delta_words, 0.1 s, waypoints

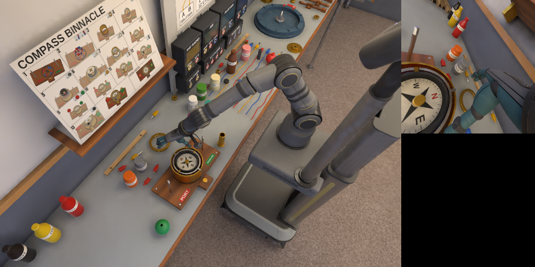R -94 948 533, 1 100 1, -100 1 -1, 81, tips 13 -23 96, 18 101 98, 4 101 99. Base. Camera 1069, 1 85 53, 100 -1 0

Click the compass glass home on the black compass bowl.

R left 20 up 1 away 29 ccw 2 tipright 1t500500500i500497501m500500500
